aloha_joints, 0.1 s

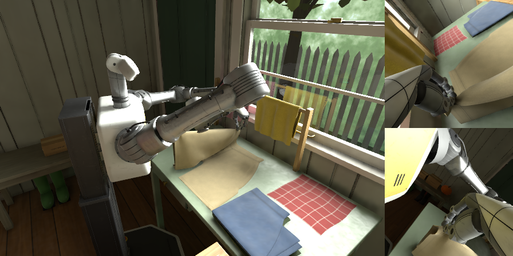R joints 120 50 -116 145 11 -3 84, 295 71 1048, -5 19 -98, -23 95 19, 0, tips 19 52 131, 26 61 136, 5 57 134, -11 54 131. L joints 63 50 -48 95 85 -76 -12, 692 184 950, -7 15 -99, -43 89 16, 0, tips 19 -51 131, 28 -62 136, 7 -61 135, -11 -54 131. Torso joints 677. Base. Camera 59 -909 1598, 27 84 -46, 95 -31 -2
[1.104, 0.878, -0.836, 1.665, 1.480, -1.329, -0.208, 0.00, 0.019, -0.051, 0.131, 0.028, -0.062, 0.136, 0.007, -0.061, 0.135, -0.011, -0.054, 0.131, 2.088, 0.868, -2.022, 2.526, 0.199, -0.060, 1.463, 0.00, 0.019, 0.052, 0.131, 0.026, 0.061, 0.136, 0.005, 0.057, 0.134, -0.011, 0.054, 0.131, 0.677, 0.000, 0.000, 0.000]

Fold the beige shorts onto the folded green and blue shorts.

[1.104, 0.877, -0.836, 1.665, 1.479, -1.329, -0.208, 0.00, 0.023, -0.082, 0.113, 0.021, -0.038, 0.125, 0.006, -0.048, 0.129, -0.011, -0.055, 0.131, 2.087, 0.868, -2.021, 2.526, 0.199, -0.060, 1.463, 0.00, 0.022, 0.081, 0.113, 0.020, 0.036, 0.124, 0.005, 0.048, 0.129, -0.011, 0.054, 0.131, 0.677, 0.000, 0.000, 0.000]
